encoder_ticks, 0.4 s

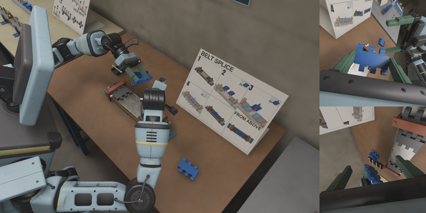R joints 107 32 -46 96 -98 77 111, 609 -81 1086, 40 66 -64, -64 -30 -71, 110. L joints 115 36 -65 93 -74 54 13, 596 34 1085, 25 -84 -48, -72 -50 48, 82. Torso joints 355. Base. Camera 292 -673 1789, 32 56 -76, 87 -49 0
3267,2409,1525,3140,935,2922,3310,110,3360,2461,1309,3112,1206,2657,2197,82,355,0,0,2048

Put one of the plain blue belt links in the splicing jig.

3296,2507,1441,3165,892,3041,2990,110,3437,2336,1189,3069,1104,2825,2073,68,355,0,0,2048
